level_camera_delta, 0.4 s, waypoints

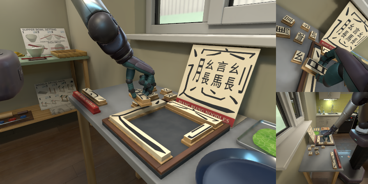R 4 199 527, 0 100 0, 91 0 41, 24, tips 14 26 124, 24 65 126, 6 66 125, -10 43 56, -22 42 51. Base. Camera 288, 0 35 94, 100 1 0

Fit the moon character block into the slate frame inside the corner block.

R537501491500583499485t501516496i499491497m499494497r500499500l501499500
